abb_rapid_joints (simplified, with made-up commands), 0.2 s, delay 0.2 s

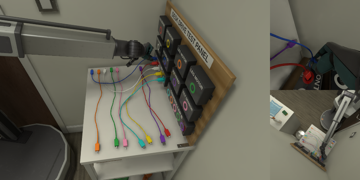R joints -27 74 304 59 -38 -136, 809 502 90, 69 26 -67, -34 94 1, 0, tips 18 39 120, 16 64 122, 7 32 70, -8 29 64, -17 30 57. Torso joints 710. Base. Camera 803 -301 644, -7 69 -72, 99 13 2
MoveAbsJ [-27.4,73.9,304.5,58.8,-38.2,-135.8], v10, fine, tool0;
g_MoveTo 0.0;
Set_thumb [18.2,39.0,119.9];
Set_index [16.1,63.6,122.5];
Set_middle [6.9,32.1,70.4];
Set_ring [-7.9,29.0,64.0];
Set_little [-17.3,30.4,56.9];
Set_torso [710.4];
Set_base [0.0,0.0,0.0];

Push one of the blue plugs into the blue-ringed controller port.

MoveAbsJ [-27.7,73.9,301.3,58.7,-37.6,-135.5], v80, fine, tool0;
Set_thumb [18.9,38.3,120.1];
Set_index [16.0,64.7,122.5];
Set_middle [6.9,32.1,71.1];
Set_little [-17.8,30.4,57.4];
Set_base [0.0,0.1,0.0];
